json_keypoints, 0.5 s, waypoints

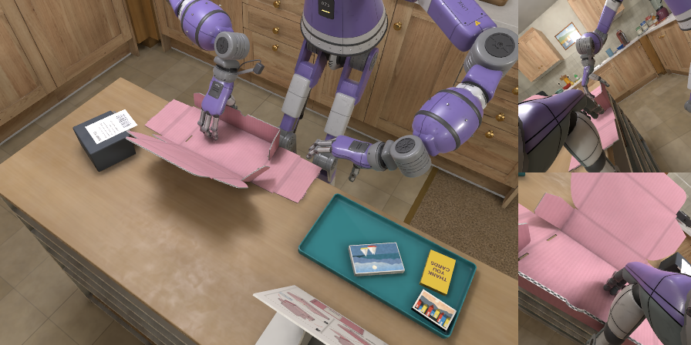R 452 -77 24, -15 -1 -99, 99 0 -15, 83, tips 15 -2 124, 21 96 125, 4 95 125, -12 96 122. L 426 254 48, 1 -34 -94, -3 94 -34, 96, tips 15 13 123, 21 -106 124, 4 -106 125, -13 -107 122. Base. Camera 1086 476 864, -51 -35 -79, -56 83 0
{"right": {"points": [469.8, -76.6, 142.9, 400.7, -77.3, 32.1, 502.6, -77.7, 16.6], "thumb": [15.0, -2.5, 124.4], "index": [20.9, 95.7, 125.4], "middle": [4.3, 95.2, 125.1], "ring": [-12.4, 96.3, 121.8]}, "left": {"points": [424.8, 295.4, 160.9, 424.4, 308.6, 28.2, 428.0, 199.8, 68.1], "thumb": [14.8, 12.5, 122.6], "index": [21.0, -106.3, 124.0], "middle": [4.1, -106.3, 125.4], "ring": [-12.8, -107.0, 121.5]}, "base": [0.0, 0.0, 0.000]}

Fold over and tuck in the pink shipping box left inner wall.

{"right": {"points": [471.0, -77.8, 129.1, 394.0, -78.6, 22.7, 498.7, -78.8, 0.7], "thumb": [14.9, -2.7, 124.7], "index": [21.6, 95.8, 125.5], "middle": [4.3, 104.8, 126.7], "ring": [-12.4, 96.6, 121.8]}, "left": {"points": [413.0, 333.1, 145.3, 413.2, 341.9, 12.3, 416.6, 234.4, 55.7], "thumb": [14.9, 11.8, 123.0], "index": [21.1, -106.2, 124.3], "middle": [4.1, -105.7, 125.3], "ring": [-12.7, -106.9, 122.0]}}
